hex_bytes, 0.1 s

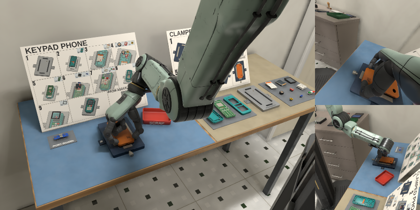R -65 650 656, 16 94 -30, -88 0 -47, 30, tips 21 22 135, 21 90 136, 8 54 76, -14 51 68. Camera 682, 4 60 80, 100 -7 0

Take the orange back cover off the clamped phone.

7FF80A7F1800800800DE7800800800800800800800800800800800800
